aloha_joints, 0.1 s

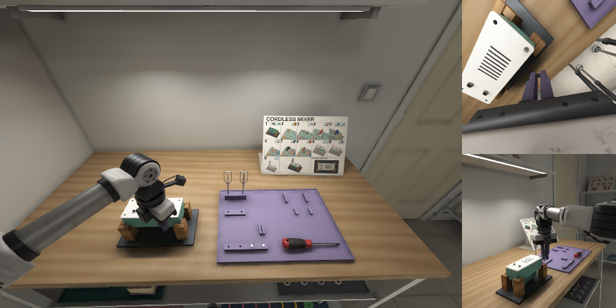R joints -82 97 84 129 80 91 1, 594 107 145, 0 0 -100, -74 -67 0, 8. Torso joints 681. Base. Camera 254 -21 637, 78 -19 -60, -24 -97 0
[-1.430, 1.694, 1.459, 2.248, 1.403, 1.582, 0.013, 0.07, 0.681, 0.000, 0.000, 0.000]

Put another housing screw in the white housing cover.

[-1.404, 1.713, 1.456, 2.059, 1.388, 1.604, -0.119, 0.00, 0.681, 0.000, 0.000, 0.000]
